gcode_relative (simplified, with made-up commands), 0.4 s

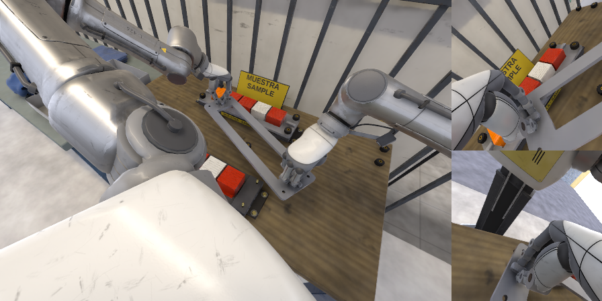R 371 176 981, -1 1 -100, -100 1 1, 7, tips 16 36 134, 25 58 136, 7 59 135, -11 47 60. L 379 568 981, 0 0 -100, -100 1 0, 7, tips 16 -38 134, 25 -60 135, 7 -61 135, -11 -47 60. Base. Head 58 52. Camera 93 68 1402, 32 53 -79, 85 -52 0

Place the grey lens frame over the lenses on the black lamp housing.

T1 G91 G1 X6.4 Y21.7 Z0.5 A-0.1 B-0.3 C7.2 S0.0
T1 M100 (thumb) 0.0 0.0 -0.9
T2 G91 G1 X-42.6 Y18.8 Z0.2 A-0.6 B-0.1 C7.4 S0.0
